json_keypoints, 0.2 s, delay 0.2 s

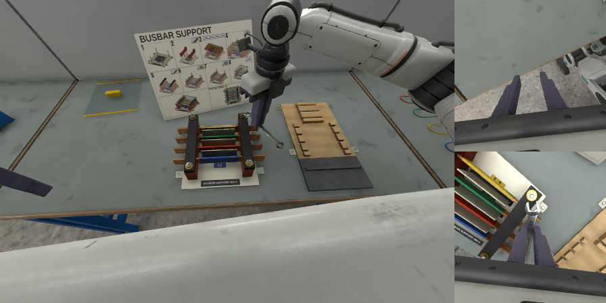R 467 -153 96, -1 0 -100, 44 -90 0, 14. L 310 390 141, 0 0 -100, -39 -92 0, 41. Base. Camera 138 -9 468, 52 -7 -85, -14 -99 0
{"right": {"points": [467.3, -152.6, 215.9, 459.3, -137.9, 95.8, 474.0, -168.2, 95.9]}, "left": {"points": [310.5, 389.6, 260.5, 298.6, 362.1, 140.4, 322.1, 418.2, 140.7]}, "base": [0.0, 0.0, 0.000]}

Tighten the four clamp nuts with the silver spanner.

{"right": {"points": [468.3, -151.8, 203.5, 463.7, -143.0, 83.5, 472.8, -161.3, 83.6]}, "left": {"points": [310.5, 389.5, 260.7, 298.5, 362.0, 140.6, 322.0, 418.1, 140.8]}, "base": [0.2, 0.1, 0.000]}
